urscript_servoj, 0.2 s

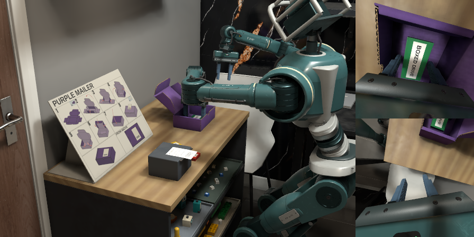R joints 85 53 -67 96 -82 102 -81, 474 -248 927, -1 20 -98, 82 56 10, 42. L joints 85 10 -91 76 -94 87 -18, 496 -3 795, -1 1 -100, 99 10 -1, 68. Torso joints 270. Base. Camera -313 1514 1489, 47 -80 -37, -86 -51 -1
servoj([1.4800, 0.9177, -1.1751, 1.6673, -1.4384, 1.7733, -1.4070]) # right
rq_move(159) # right
servoj([1.4914, 0.1705, -1.5922, 1.3225, -1.6347, 1.5253, -0.3121]) # left
rq_move(97) # left
set_torso([0.270])
set_base([0.000, 0.000, 0.0000])

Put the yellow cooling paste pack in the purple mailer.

servoj([1.4802, 0.9185, -1.1748, 1.6689, -1.4381, 1.7732, -1.4063]) # right
servoj([1.5337, 0.1811, -1.5656, 1.3398, -1.6027, 1.5680, -0.3077]) # left
set_base([0.000, 0.000, 0.0001])
